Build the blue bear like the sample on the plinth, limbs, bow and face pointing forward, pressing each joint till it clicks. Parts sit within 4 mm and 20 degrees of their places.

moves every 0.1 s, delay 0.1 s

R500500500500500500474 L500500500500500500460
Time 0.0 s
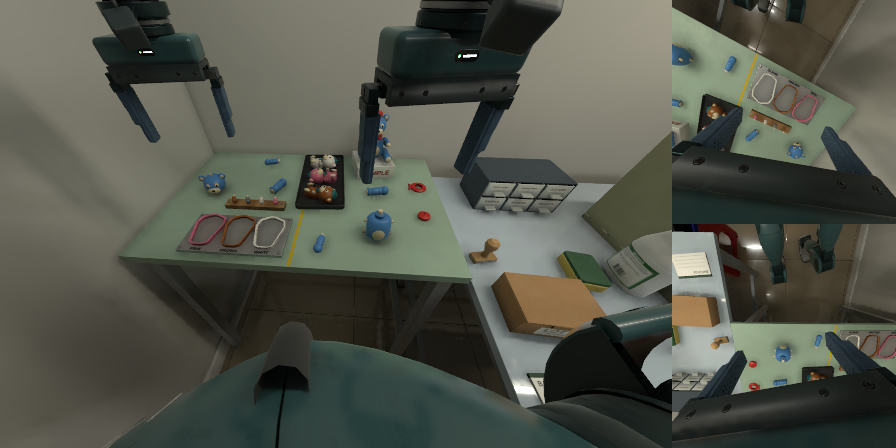C545 R523538306501600500401500484110e596495292 L441542342500600500401500485110e403499279

L501505499500497500460
L503513497500492500460
L506523495500483500460
L510531494500473500460
L512533494500467500461
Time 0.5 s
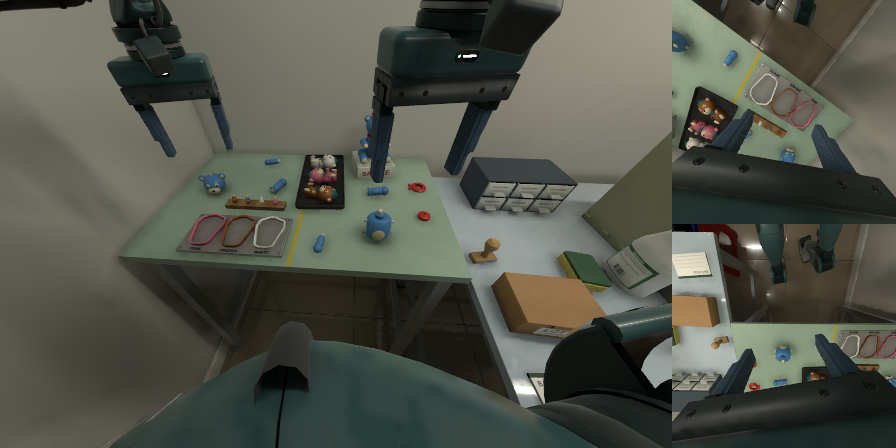C545 R523538306501600500401500484084e596495292 L443549341500600501406500467077e401500278

L513532494500464500500e502500502
R500504504500503500500 L515529495500463500500e506498503
R501510510500507500500 L517526496500463500500e508499505
R502517519500515500500 L519523497500463499500e511498506
R503524527500525500500 L520521498500462499500
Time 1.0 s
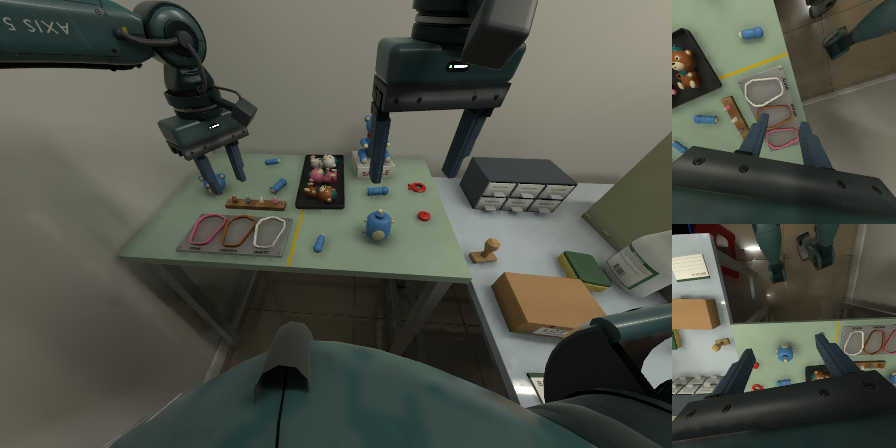C545 R523541309501600500400501491084e596495292 L451565338499600500446500416042e403500280

R504528530500532500500 L521519499500462500500
R503527529501535500500e498504506 L521518499500463500500
R502525527501535500500e496502505 L522516500500464500500
R502524526500535500500e495502505 L523514500500463500500
R503523526500536501500e495503506 L525514501500462500500
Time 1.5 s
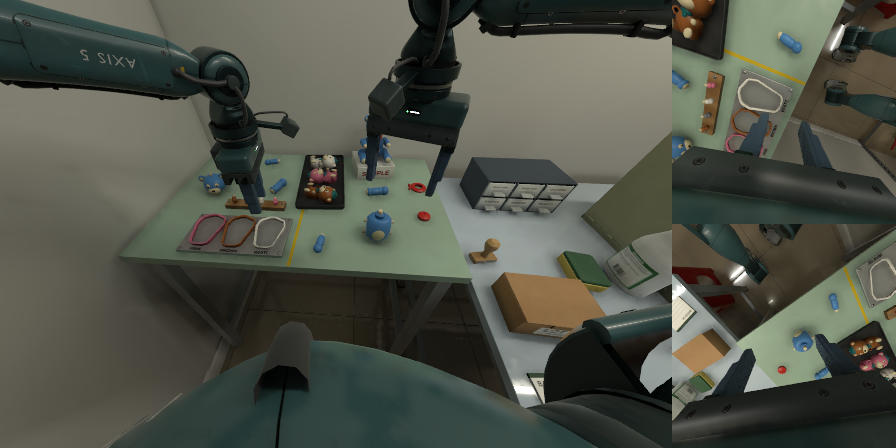C545 R525555325501600500414501550084e595498296 L463575337500600500513500401042e412499285

R503522525501535501500e495503506 L525514501501463500500
R503523525501535500500 L525515501501463500500
R502524525500535500500 L526515501500463500500e521506510
R502526527500536500500 L528518501500463500500
R503529528501536500500 L530521500500463499500
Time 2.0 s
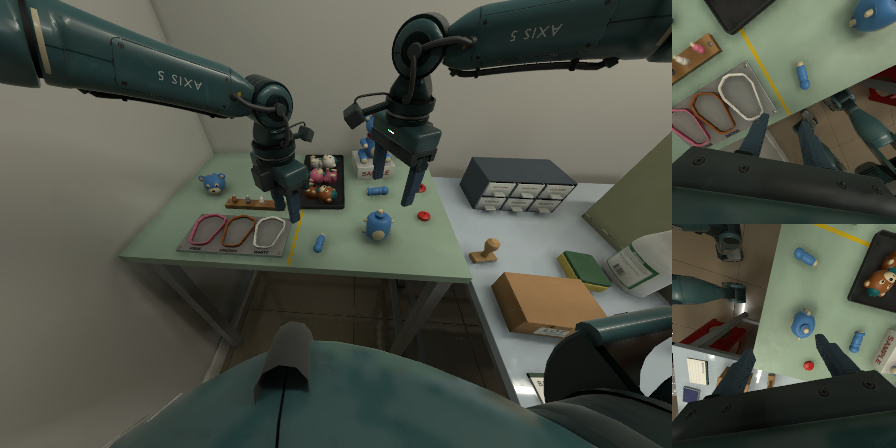C545 R526568338500600499464501593084e591501300 L477583337500600500574500433042e425499289

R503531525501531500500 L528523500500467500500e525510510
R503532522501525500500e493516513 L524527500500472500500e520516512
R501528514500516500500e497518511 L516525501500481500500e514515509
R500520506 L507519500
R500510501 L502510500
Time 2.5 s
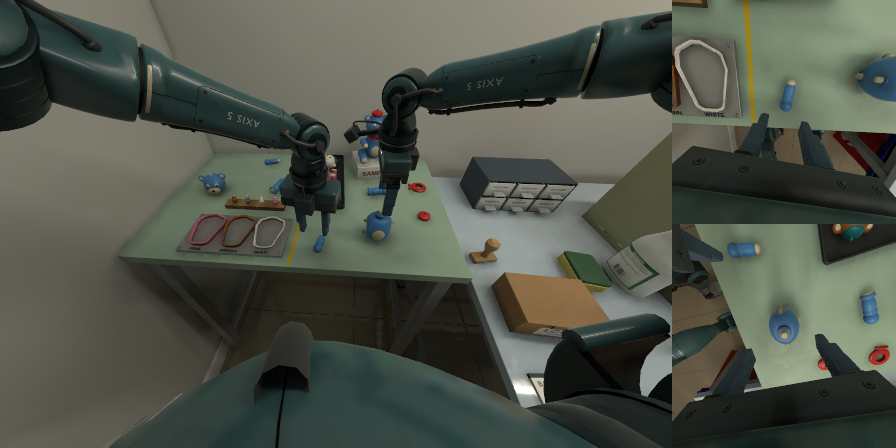C545 R527583349500600499508501600084e587508307 L489596337500600499597500475042e437505295

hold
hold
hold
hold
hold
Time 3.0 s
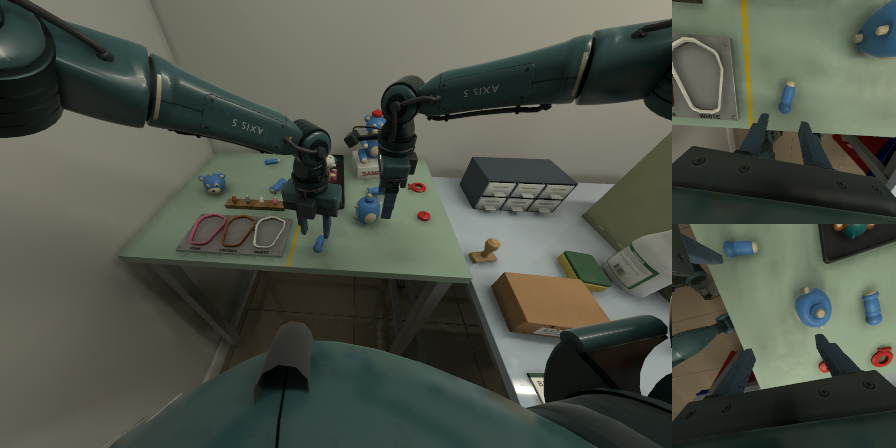C545 R528585349500600500508500600084e587509307 L489597338500600500597500475042e438506296

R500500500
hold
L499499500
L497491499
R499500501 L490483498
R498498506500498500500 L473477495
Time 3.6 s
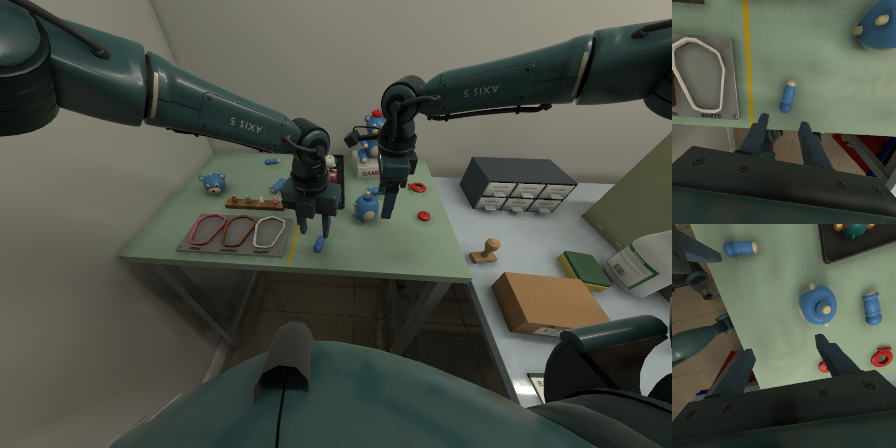C545 R528585349500600500508500600084e587509307 L488596337500600500597500475042e437506295

R495496514500495500500 L458476493e458486485
R490493525500489500500 L453481492e453492484
R488495533500485500500 L458488493500499500500e460496485
R490503530500486500500 L472495495e474499489
R493511522500490500500 L483497497e484502494
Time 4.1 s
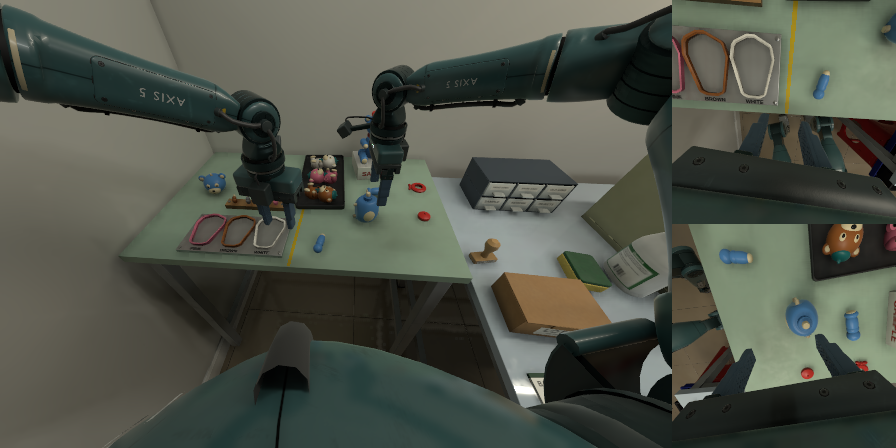C545 R523583361500600500491500600084e578513313 L467585334500600500597500476042e416500287

R496512512501495500500
R499510504 L498500500
hold
hold
R500500500
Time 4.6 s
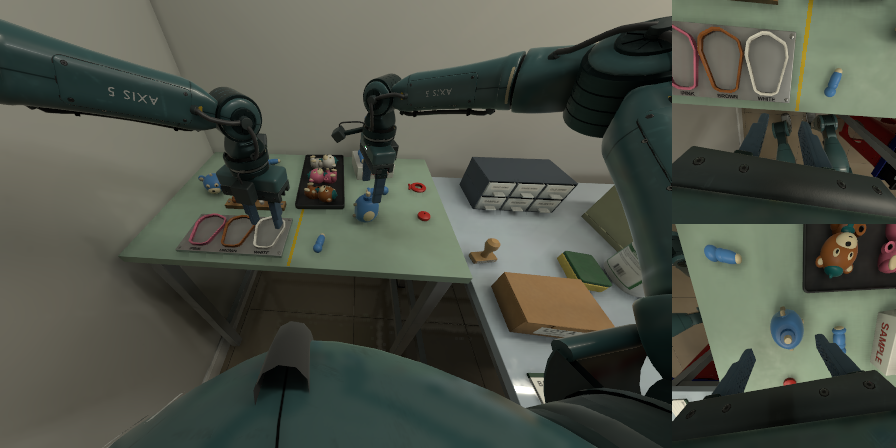C545 R522587365500600500484500599084e575516314 L464585334500600500597500476042e414500286

hold
hold
R498507502
R497516504
R497526504
R498532503
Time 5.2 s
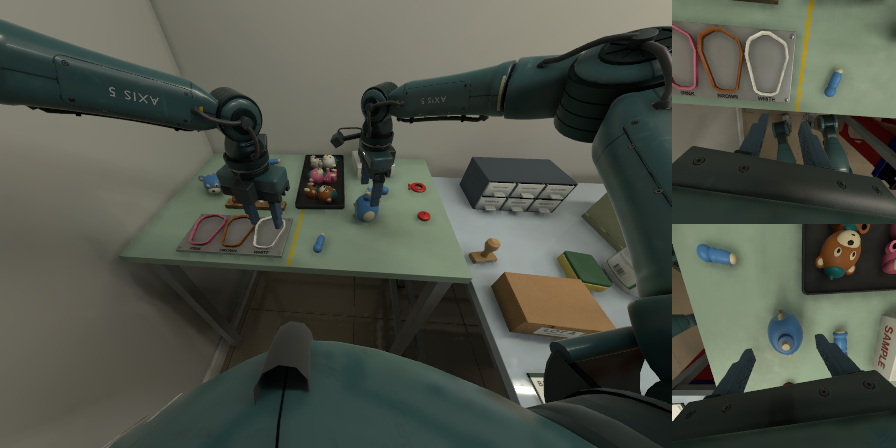C545 R521592367500600500484500599084e574517315 L464585334500600500597500476042e414500286

R499533501
R500528501
R500519500
R500512500
R500505500
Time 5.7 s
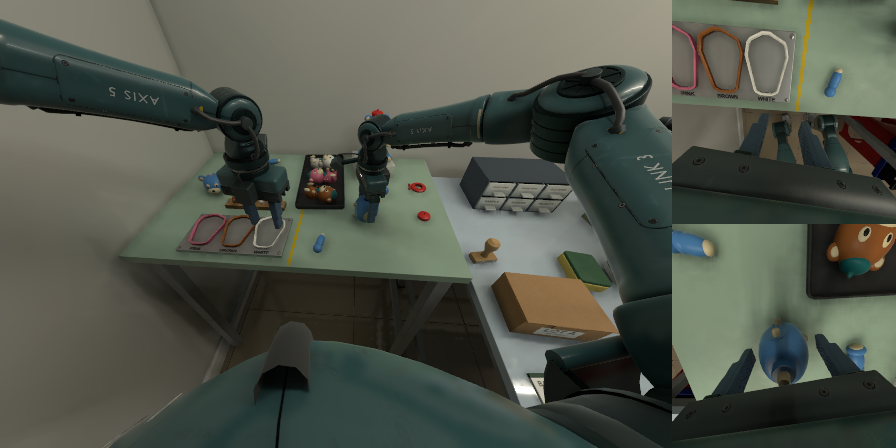C545 R521606367500600500484500599084e572525318 L464585334500600500597500476042e414500286

hold
hold
hold
R500500500500500500460
R500500500500500500460
R500500500500500500460
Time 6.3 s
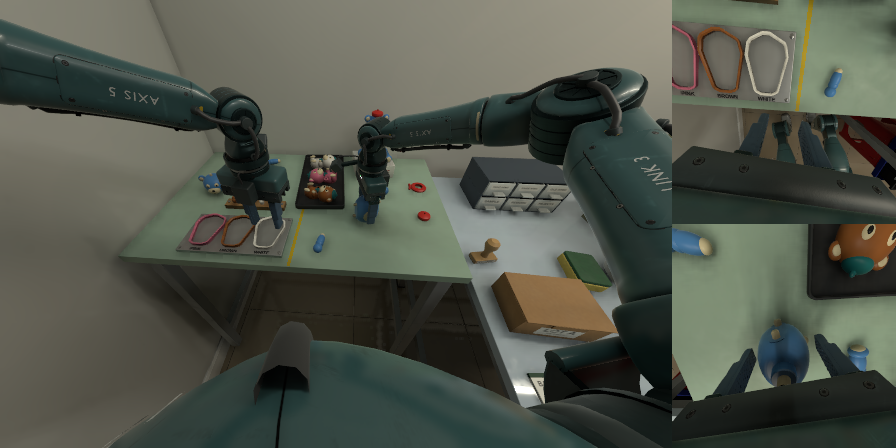C545 R521607367500600500484500599077e572526318 L464585334500600500597500476042e414500286

R500500500500500500460
R500500500500500500490
R500500500500500500490
R500496500500500500490 L504501501
R500488500 L513503503
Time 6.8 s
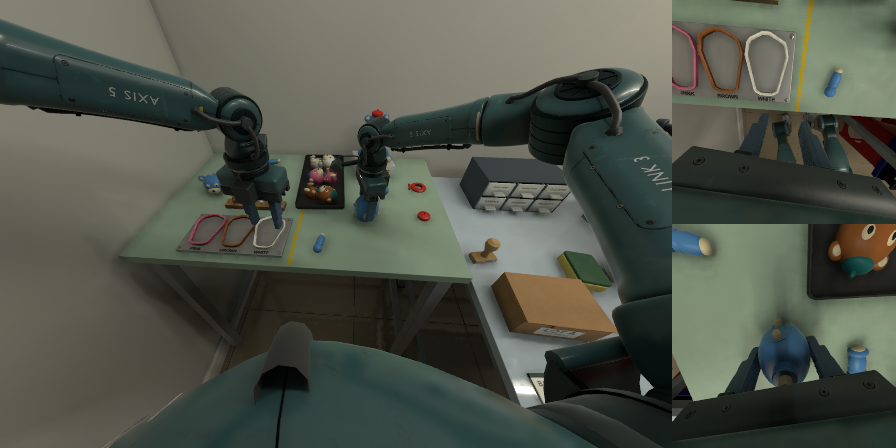C545 R521607367500600500484500599061e572526318 L464585334500600500597500476042e414500286

R500479500499505502500 L527508507500501500500
R500472499497515505500e506486496 L543513511
R500472498495524507500 L549518511500501500500
R501475497493530509500 L543523509
R501480496491532509500 L529523507
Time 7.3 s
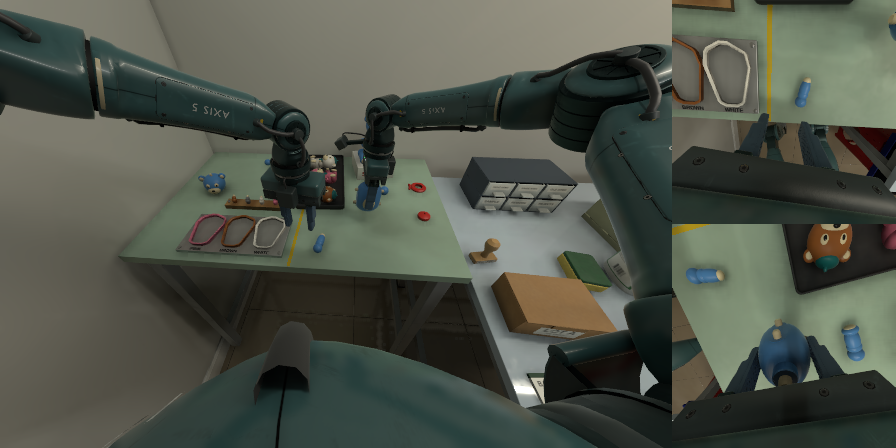C545 R521594366489599495516506599061e576520315 L485593338499600499597500474042e431508296

R502482495490532509500 L513519504
R503484494489533508500 L503513501
R504486494487532507500
R505486494486531507500e514498494
R506487494485531507500e514496493
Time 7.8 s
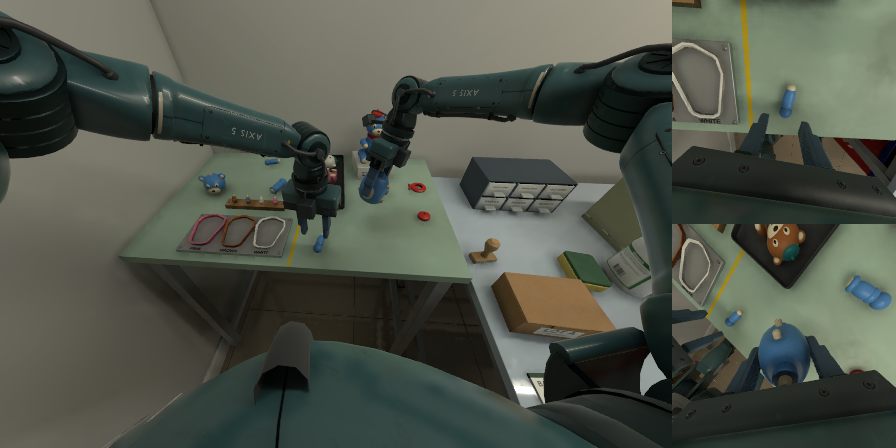C545 R522586364471595487562529573061e583520313 L489599339500600500597500474042e435511298

R506489493484530506500
R507490493482529505500
R507489493481528504500
R507490492480528504500
R508491492479527503500
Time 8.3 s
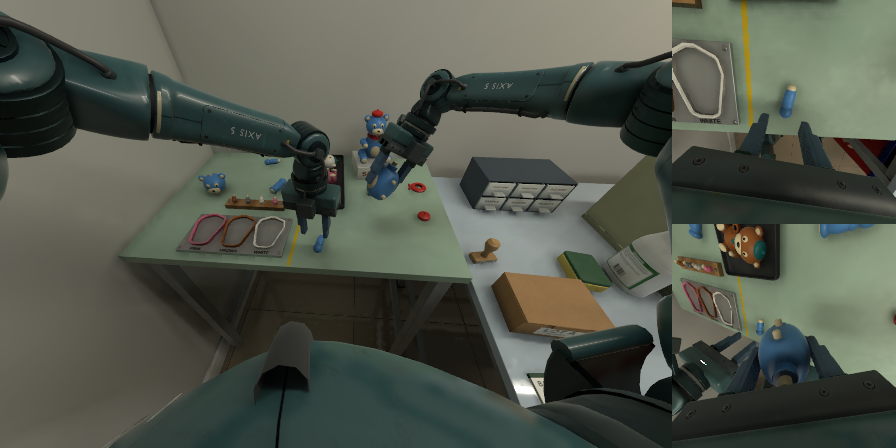C545 R526579359451584478585552510061e592519308 L488598339500600500597500474042e435511297

R509491492477527503500
R509491492476526503500
R509492491476525502500
R510492491475524501500e514506492
R511491491473522501500e513507492
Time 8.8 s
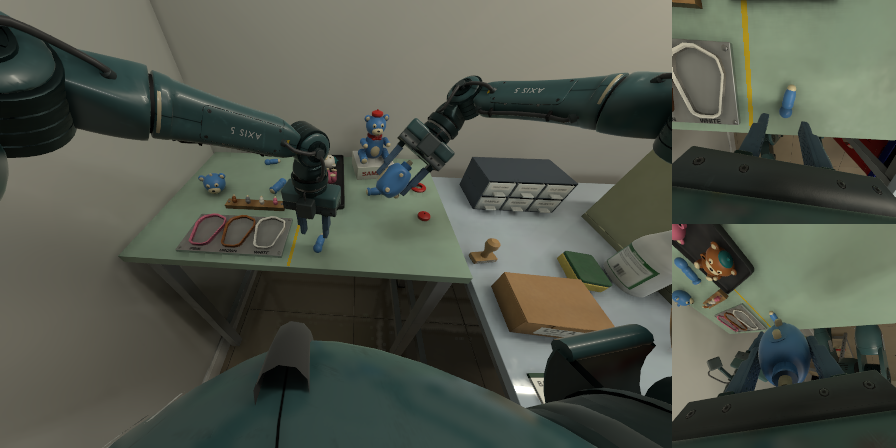C545 R531575355436572472574548453061e598521305 L488598339500600500597500474042e435511297

R512491490472521501500
R512490490472520500500
R512490490474517500500e514509490
R512491490478514500500
R511493492483511500500
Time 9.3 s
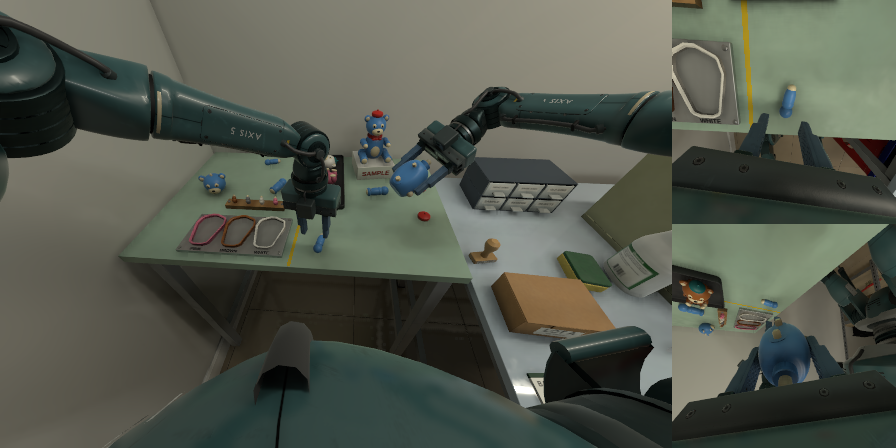C545 R537570350424555466548514414061e605524300 L488599339500600500597500474042e435511297

R507494494488506500500
R504497497493503500500
hold
hold
hold
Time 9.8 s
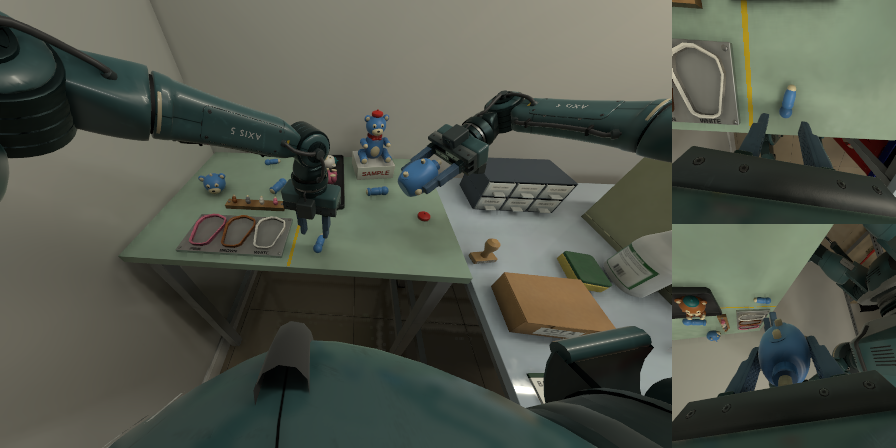C545 R540568348421550465541500409061e609526298 L488599339500600500597500474042e435511297

R500500500
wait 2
L500506499
L501512499
L501521498
L501526499
L501525499
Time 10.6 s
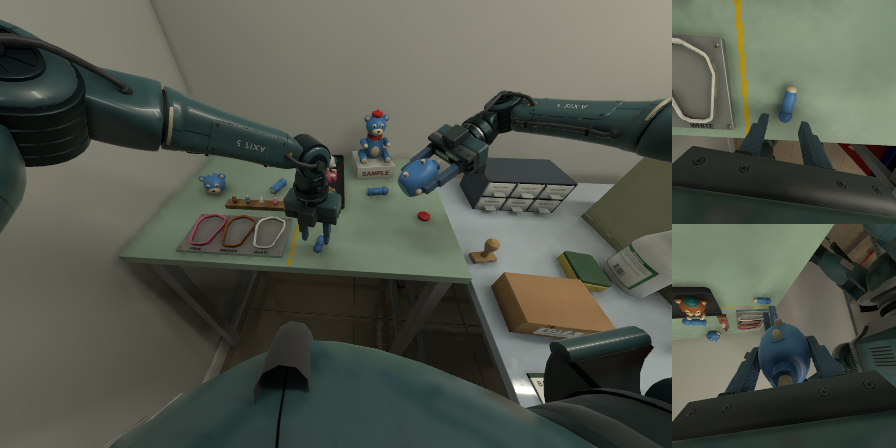C545 R540568348421550465541500409061e609526298 L489605338500600500597500474042e435514298

L500520500
L500513500
L500508500
L500503500
L500501500
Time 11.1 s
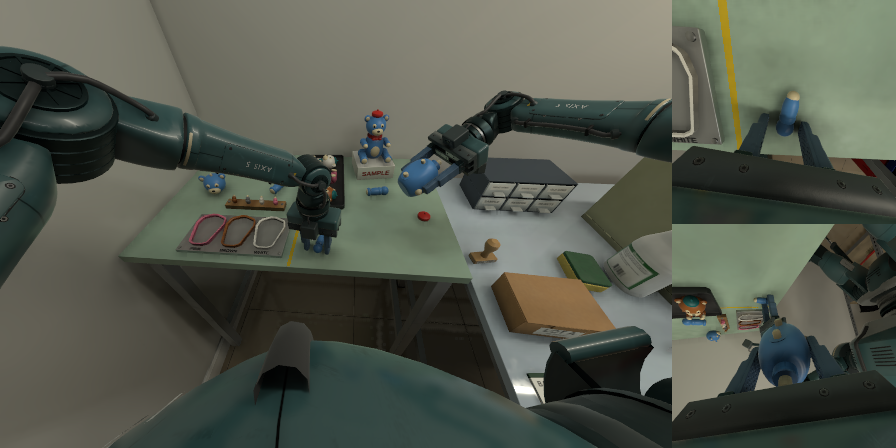C545 R540568348421550465541500409061e609526298 L489613338500600500597500474042e437519300

hold
hold
L500500500
L500499500
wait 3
L500500500500500500460
L500500500500500500460
L500500500500500500460
hold
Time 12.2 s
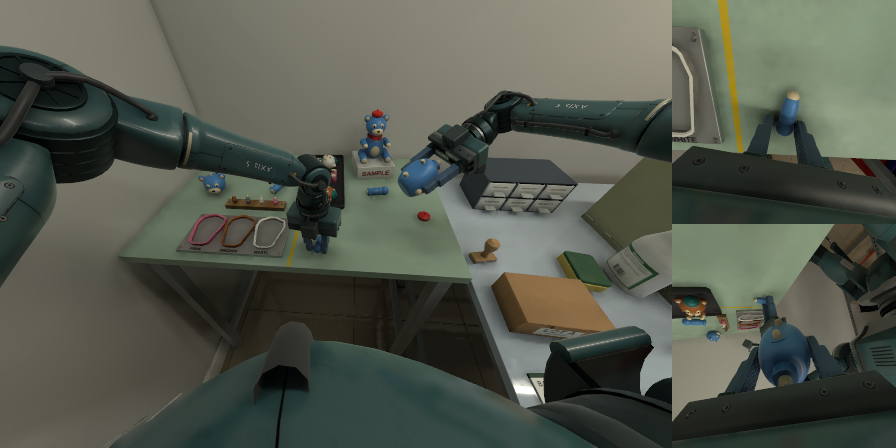C545 R540568348421550465541500409061e609526298 L489613338500600500597500474026e437519300

hold
hold
L500495500
L500488500
L501475500501499499500
L504461501502496497500e494475491
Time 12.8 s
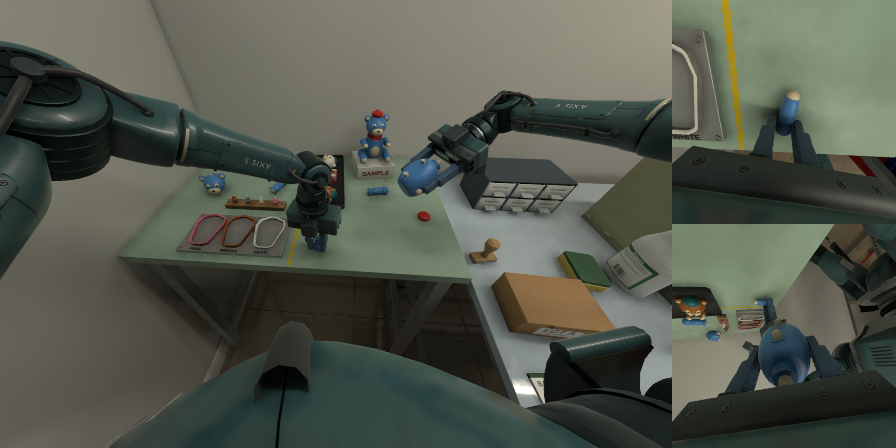C545 R540568348421550465541500409061e609526298 L489609338500600500597500474022e436516299

L511451502502493494500e494472489
L520447503503491491500
L528448504503488489500
L534450506503486488500
L537453507503486487500
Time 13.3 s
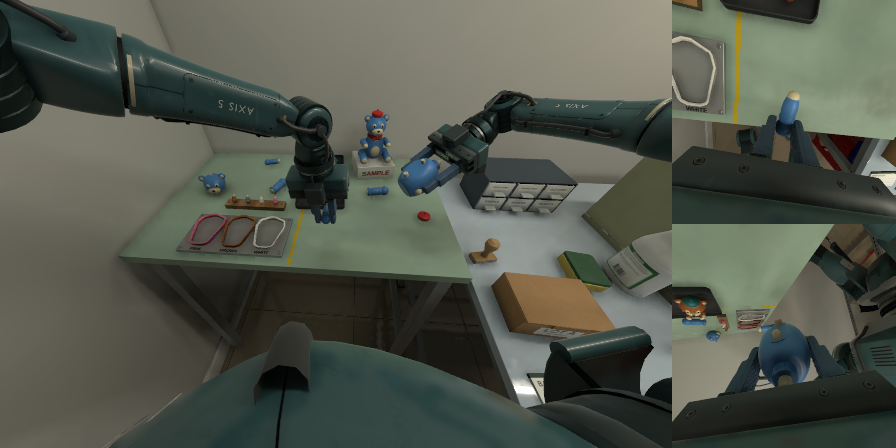C545 R540568348421550465541500409061e609526298 L497585340512599506599488488022e434505294

L540454507503486486500
L540454507502486485500
L540453507502487485500
L540455507501488487500
L542457507500489488500
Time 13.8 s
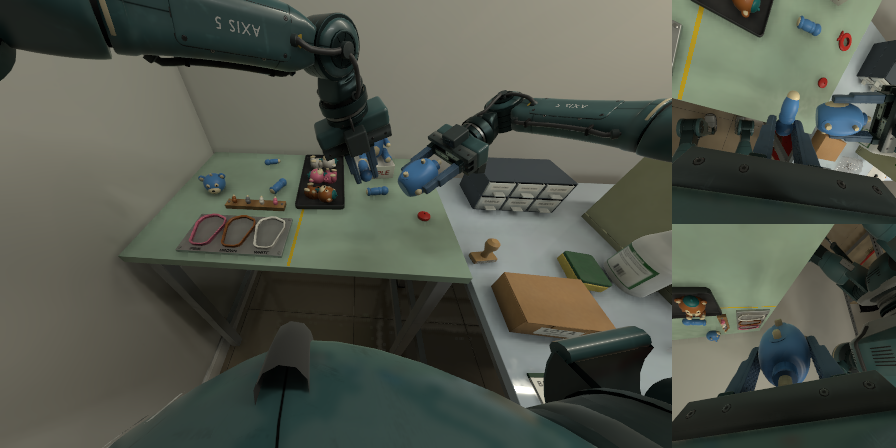C545 R540568348421550465541500409061e609526298 L518560343534593516592464512022e439498291

L540472508500492490500
L535492509500495493500
L525507508
L514511505501499498500
L505508502
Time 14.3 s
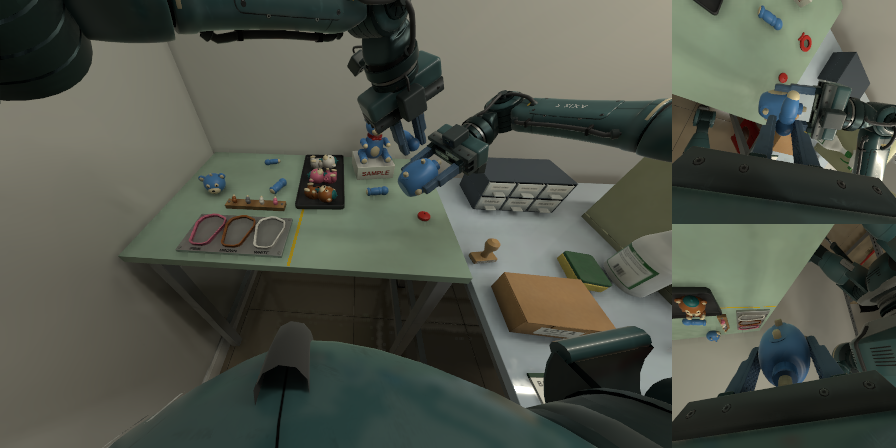C545 R540568348421550465541500409061e609526298 L537549347545587520584451524022e452499291

L501504501500500500500
hold
L500500500
hold
hold
hold
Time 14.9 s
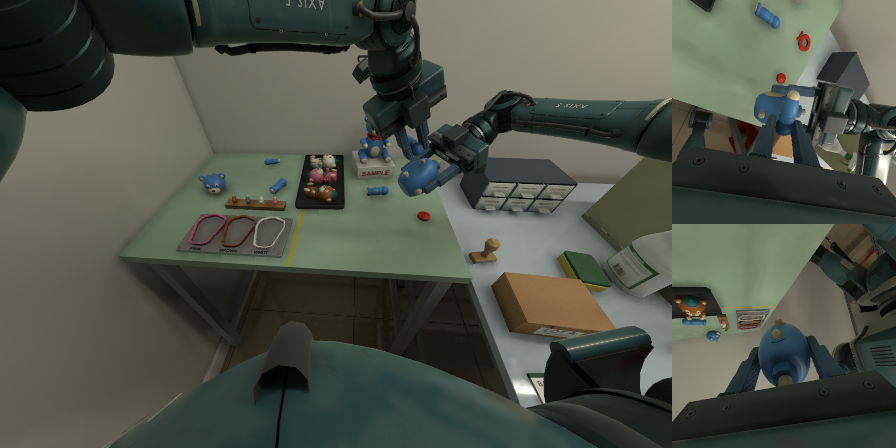C545 R540568348421550465541500409061e609526298 L539551348546586521583450524022e453500292

L504504500499499500500
L509508501498499500500
L510510501498499500500
L507508502
L505508501
L504507502
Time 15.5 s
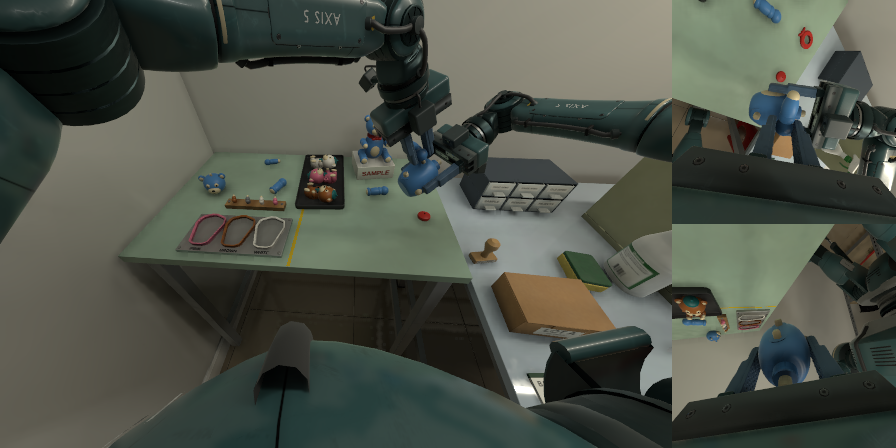C545 R540568348421550465541500409061e609526298 L543555348546587519583450527022e457504293

L504507502
L503507501
L501508501
L500510500
L499513500
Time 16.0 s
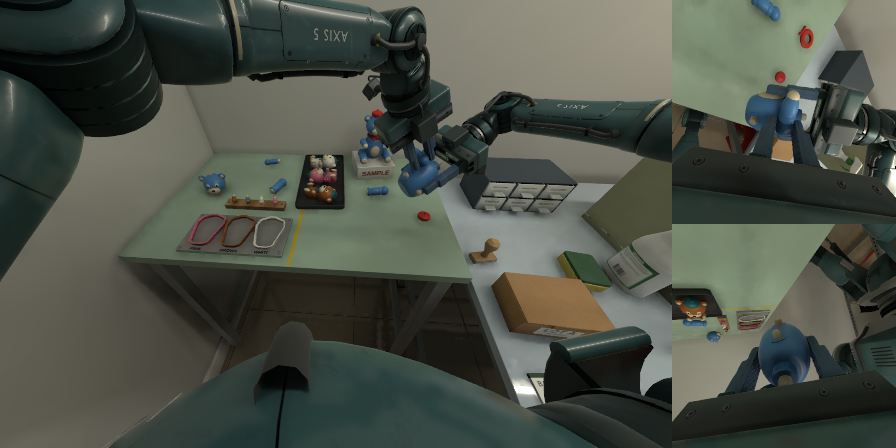C545 R540569348421550465540500409061e609526298 L544558349546587520582450526022e458505293

L499516500499500501500
L499518500
L499520500
L498522500
L498524500
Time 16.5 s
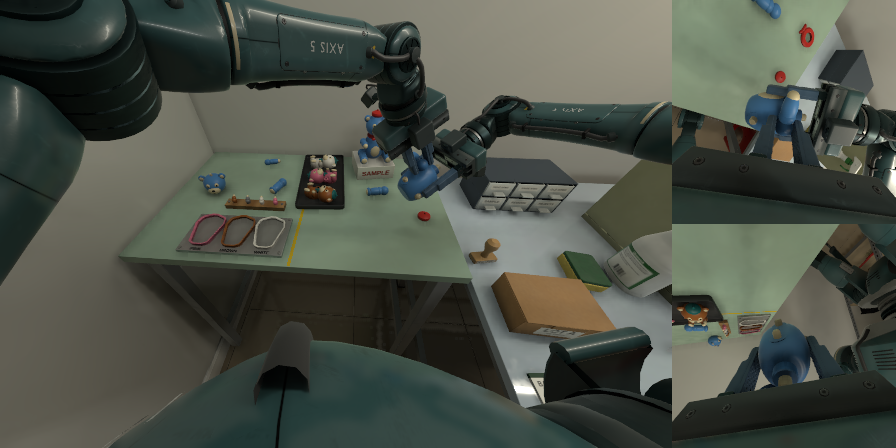C545 R540571348422552465540498408061e608526298 L544561349548586520581448527022e457506294

L498523500e506505501
hold
hold
hold
L498513500
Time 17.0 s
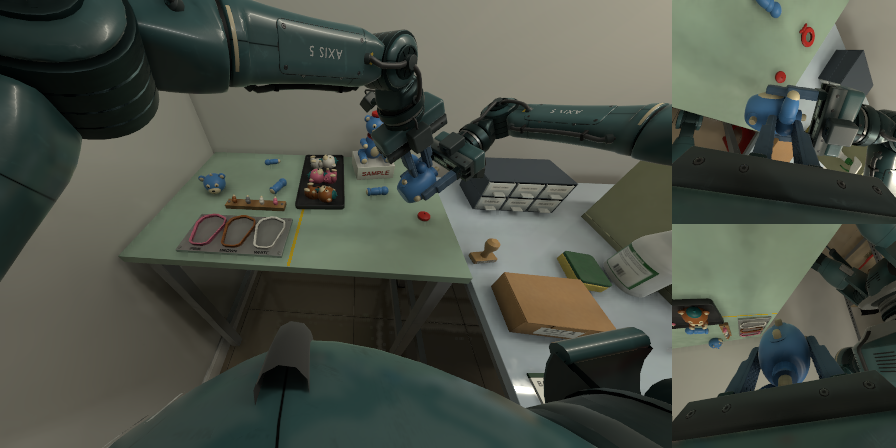C545 R540572348422552465540498408061e608526298 L544562349549585520581447526022e457506294

L499505500
L500499500
L500495500
L499492500
L498491499
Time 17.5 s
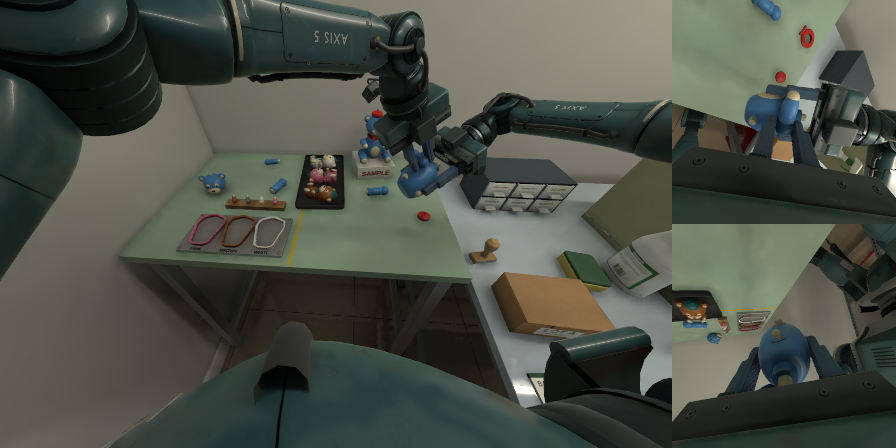C545 R540568348421550465541500409061e609526298 L544558349546587519583450527022e459505293

L499493499
hold
hold
hold
L500500500500500500500
hold
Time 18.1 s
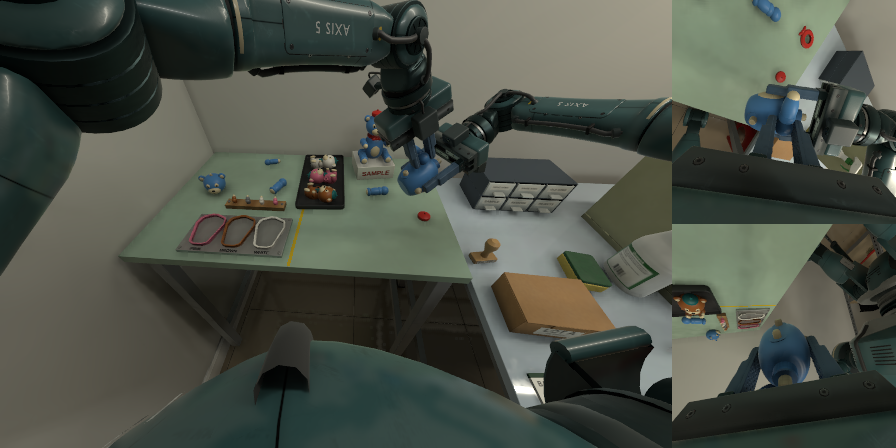C545 R540567348421549465541500409061e609526298 L544557349545587519583451527022e459505293

hold
hold
L499499500500500500516
hold
hold
hold
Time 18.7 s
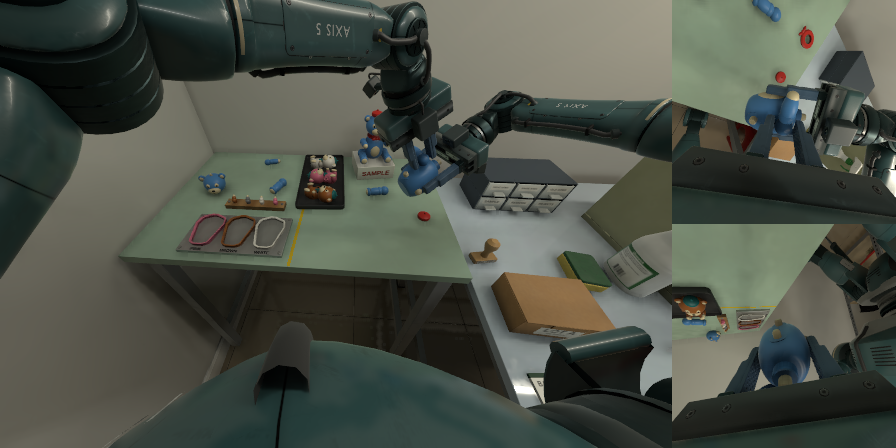C545 R540568348421550465541500409061e609526298 L544557349545587519583451527031e459505293

L500500499
L498495498
L494488498
L492480497
L492476496
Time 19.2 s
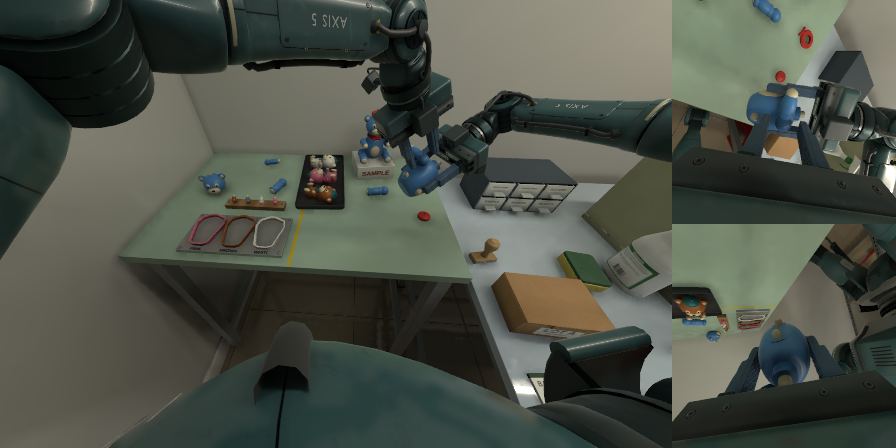C545 R540568348421550465541500409061e609526298 L543554348545587519583451527038e458503292

L495479497
L498486499
L500492500
hold
hold
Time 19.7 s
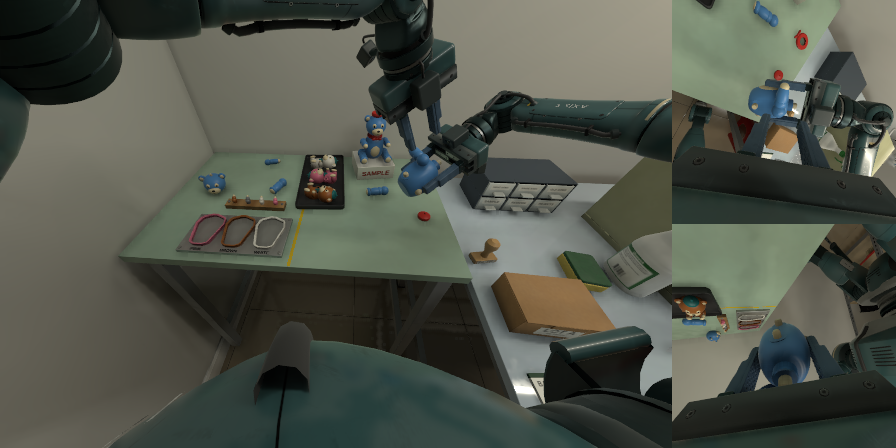C545 R540568348421550465541500409061e609526298 L540545347545587519583451527038e456499290

hold
B501500498
B504502491
B509504479
R500500500 B516507465
L500500501 B522509452
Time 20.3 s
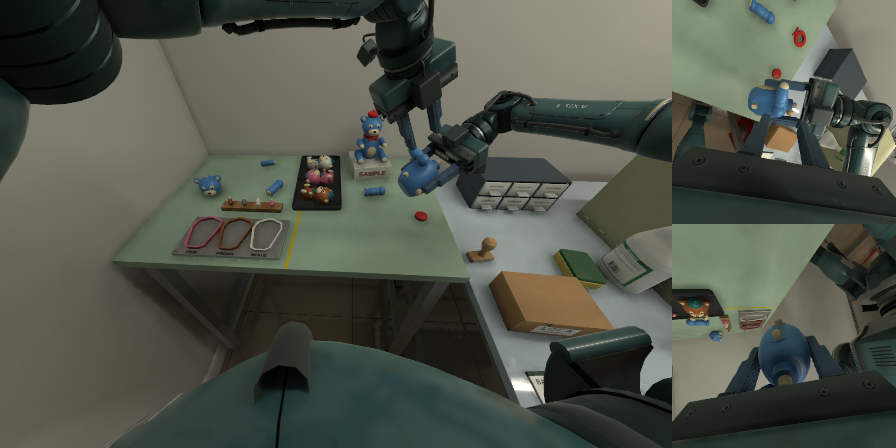C545 R540568348421550465541500409061e609526298 L540545347545587519583451527038e456499290

B526511442
B529511434
B532512428
B534513425
B533513426
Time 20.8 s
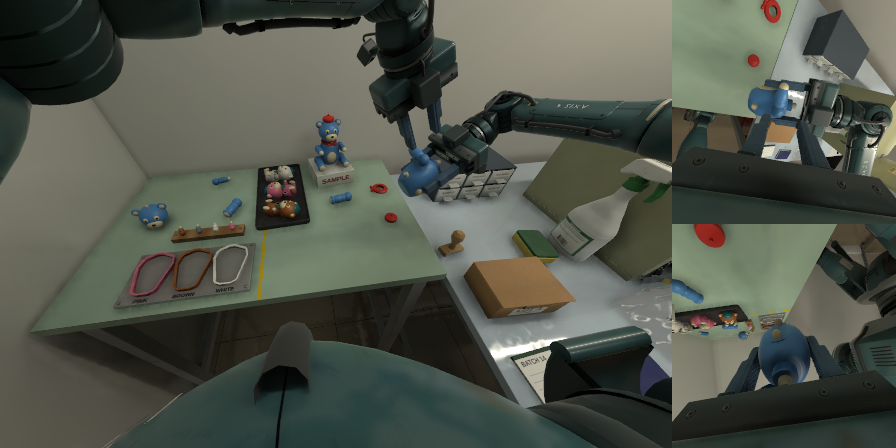C545 R540568348421550465541500409061e610526296 L540545347545587519583451527038e457499293

B532512428
B529511434
B526510442
B521509452
B516507463
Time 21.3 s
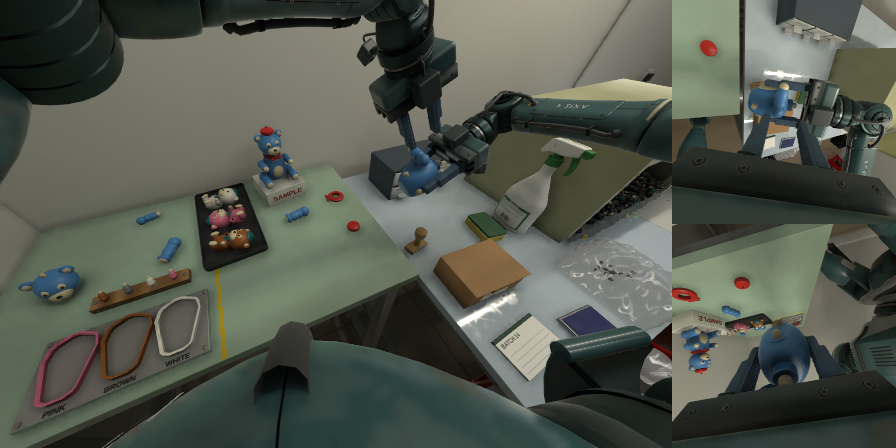C545 R540568348421550465541500409061e609526297 L540545347545587519583451527038e456499290

B511504476
B505502490
hold
hold
hold
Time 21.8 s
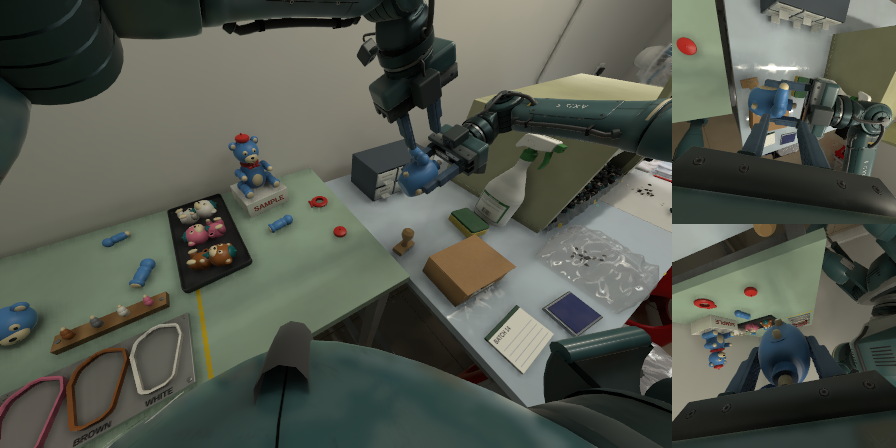C545 R540568348421550465541500409061e609526298 L540545347545587519583451527038e456499290

hold
hold
hold
R494501497 L491499502500502501509
R485502493 L479498505501504503500
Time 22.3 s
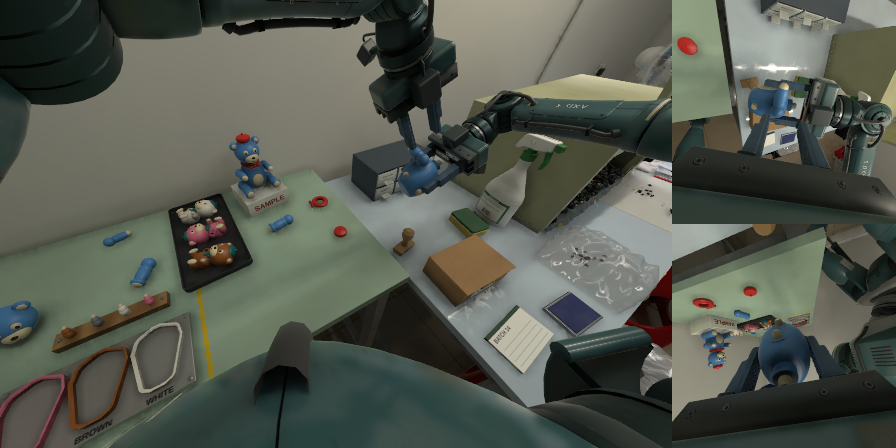C545 R540568348421550465541500409061e609526298 L540545347545587519583451527038e456499290

R472504488 L461495509503508506500
R462506483 L447494512504513508500
R454508480 L438497514504517511500
R451508479 L436504514504520513500
R451508478e487495510 L438517514503523514500
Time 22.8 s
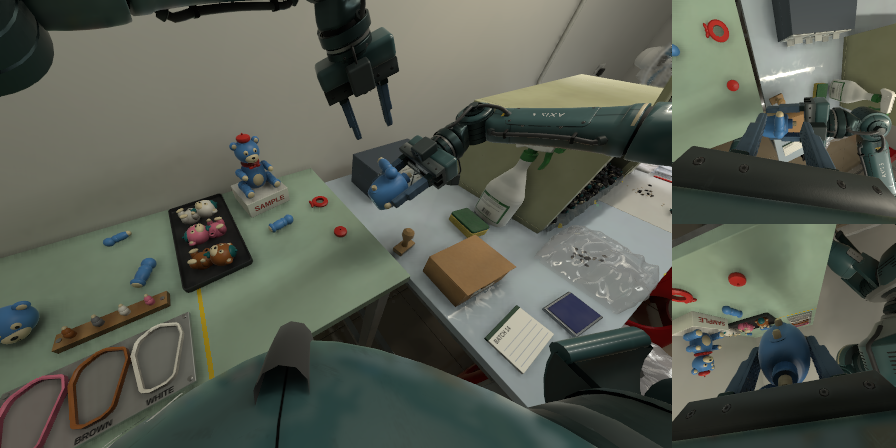C545 R518572338421550465541500409061e606525300 L511544354534593515594465500047e440499292

R454507479 L443531512503525514500
R460506482 L449544511502527514500
R468505485 L455550509501527514500
R479503490 L459553509500526514500
R487502494 L460554508500525513500e494521508
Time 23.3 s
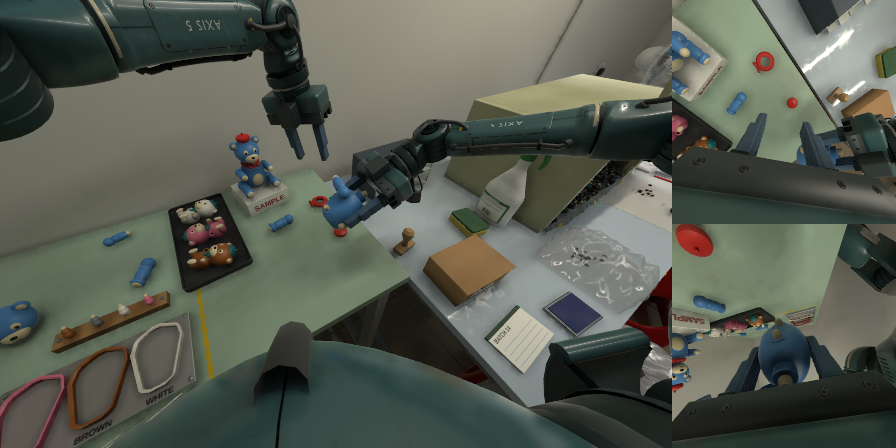C545 R500575329421550464541500409061e600524304 L487564360517598507590487458047e432508296

L461553508499523510500
R498500499 L463553508498521509500
L471548507498516507500
L480541504499511505500
L489529502
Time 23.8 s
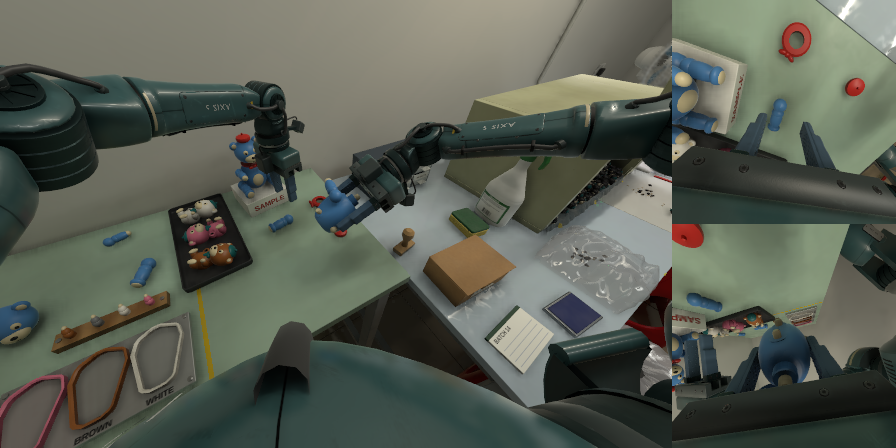C545 R497575329421550465541500409061e599524306 L468591364502600500569499428047e430521300

L496518501500501501500
L500508500
hold
hold
hold
hold
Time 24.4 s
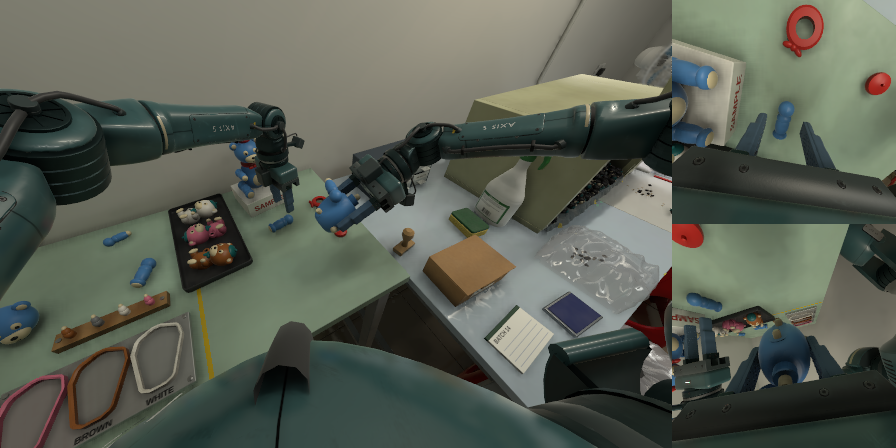C545 R497575329421550465541500409061e599524306 L466598364500600500568500426047e429526301

L502505500500501500500
L503512500
L503520500
L502525500500501500500
L501525499
L500520500
